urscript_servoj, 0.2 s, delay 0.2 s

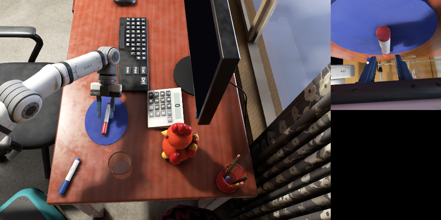R joints -6 75 43 -28 109 -31, 657 -38 781, -63 -51 -58, 63 -78 0, 36. Torso joints 415. Camera 422 -492 1752, 38 27 -89, 67 -74 6
servoj([-0.1034, 1.3125, 0.7439, -0.4904, 1.9058, -0.5391])
rq_move(171)
set_torso([0.415])

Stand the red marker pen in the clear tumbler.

servoj([-0.1024, 1.3255, 0.7334, -0.4922, 1.9070, -0.5392])
